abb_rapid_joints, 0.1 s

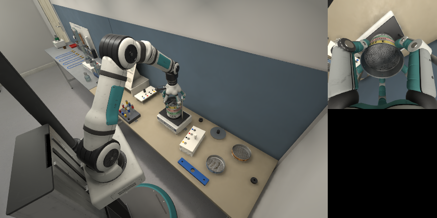R joints -28 33 97 0 50 15, 555 263 1008, 0 0 -100, 98 21 0, 98, tips 0 -59 147, 56 -18 146, 34 45 146, -33 45 146, -54 -19 146. Torso joints 751. Base. Camera 139 -397 1696, 33 64 -69, 85 -53 -9
MoveAbsJ [-27.9,33.0,97.4,0.0,49.6,15.5], vmax, fine, tool0;
g_MoveTo 98.3;
Set_thumb [0.0,-59.1,146.6];
Set_index [55.6,-18.3,146.4];
Set_middle [33.8,45.4,146.2];
Set_ring [-33.0,44.9,146.3];
Set_little [-54.0,-18.5,146.3];
Set_torso [751.1];
Set_base [0.0,0.0,0.0];

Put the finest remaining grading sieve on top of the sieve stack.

MoveAbsJ [-28.0,33.1,97.3,0.0,49.7,15.5], vmax, fine, tool0;
g_MoveTo 84.6;
Set_thumb [0.0,-58.6,146.6];
Set_index [53.6,-17.4,146.4];
Set_middle [32.3,43.9,146.2];
Set_ring [-31.5,43.4,146.3];
Set_little [-52.1,-17.5,146.3];
